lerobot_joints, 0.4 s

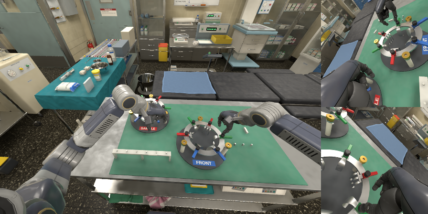R joints 71 82 -92 102 68 -56 24, 509 -288 133, -3 0 -100, 98 20 -3, 18, tips 17 24 125, 15 71 126, 6 43 74, -10 40 66, -22 39 59. L joints 30 57 -59 102 57 -86 2, 478 40 177, 0 1 -100, -62 78 0, 47, tips 15 -4 125, 15 -89 126, 6 -44 74, -10 -40 66, -21 -39 60. Torso joints 615. Base. Camera 115 4 632, 73 4 -68, 6 -100 0
{"right_j1.pos": 70.8, "right_j2.pos": 81.7, "right_j3.pos": -92.1, "right_j4.pos": 101.9, "right_j5.pos": 67.9, "right_j6.pos": -56.5, "right_j7.pos": 23.7, "right_grip.pos": 19, "right_thumb_x.pos": 16.6, "right_thumb_y.pos": 23.8, "right_thumb_z.pos": 125.4, "right_index_x.pos": 14.9, "right_index_y.pos": 70.5, "right_index_z.pos": 125.7, "right_middle_x.pos": 5.8, "right_middle_y.pos": 43.2, "right_middle_z.pos": 73.6, "right_ring_x.pos": -9.6, "right_ring_y.pos": 40.0, "right_ring_z.pos": 66.2, "right_little_x.pos": -21.6, "right_little_y.pos": 39.4, "right_little_z.pos": 59.4, "left_j1.pos": 29.9, "left_j2.pos": 57.2, "left_j3.pos": -59.0, "left_j4.pos": 102.4, "left_j5.pos": 57.2, "left_j6.pos": -85.9, "left_j7.pos": 1.8, "left_grip.pos": 49, "left_thumb_x.pos": 15.4, "left_thumb_y.pos": -4.1, "left_thumb_z.pos": 124.5, "left_index_x.pos": 15.2, "left_index_y.pos": -88.9, "left_index_z.pos": 125.5, "left_middle_x.pos": 6.4, "left_middle_y.pos": -43.9, "left_middle_z.pos": 74.3, "left_ring_x.pos": -10.0, "left_ring_y.pos": -39.9, "left_ring_z.pos": 66.1, "left_little_x.pos": -21.5, "left_little_y.pos": -38.9, "left_little_z.pos": 59.5, "t1.pos": 615.3, "forward.pos": 0.0, "left.pos": 0.0, "turn_left.pos": 0.0}

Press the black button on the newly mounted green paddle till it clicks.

{"right_j1.pos": 78.4, "right_j2.pos": 84.1, "right_j3.pos": -88.2, "right_j4.pos": 102.1, "right_j5.pos": 74.9, "right_j6.pos": -57.3, "right_j7.pos": 16.3, "right_grip.pos": 49, "right_thumb_x.pos": 15.1, "right_thumb_y.pos": 4.3, "right_thumb_z.pos": 124.7, "right_index_x.pos": 14.9, "right_index_y.pos": 88.6, "right_index_z.pos": 125.7, "right_middle_x.pos": 5.7, "right_middle_y.pos": 43.3, "right_middle_z.pos": 73.8, "right_ring_x.pos": -9.6, "right_ring_y.pos": 39.9, "right_ring_z.pos": 66.2, "right_little_x.pos": -21.5, "right_little_y.pos": 39.4, "right_little_z.pos": 59.5, "left_j1.pos": 29.8, "left_j2.pos": 57.3, "left_j3.pos": -58.9, "left_j4.pos": 102.8, "left_j5.pos": 57.2, "left_j6.pos": -86.0, "left_j7.pos": 2.1, "left_grip.pos": 50, "left_thumb_x.pos": 15.3, "left_thumb_y.pos": -3.3, "left_thumb_z.pos": 124.7, "left_index_x.pos": 14.9, "left_index_y.pos": -89.0, "left_index_z.pos": 125.5, "left_middle_x.pos": 6.4, "left_middle_y.pos": -43.9, "left_middle_z.pos": 74.4, "left_ring_x.pos": -10.0, "left_ring_y.pos": -39.9, "left_ring_z.pos": 65.8, "left_little_x.pos": -21.1, "left_little_y.pos": -39.0, "left_little_z.pos": 59.4, "t1.pos": 615.6, "forward.pos": 0.1, "left.pos": 0.0, "turn_left.pos": 0.0}
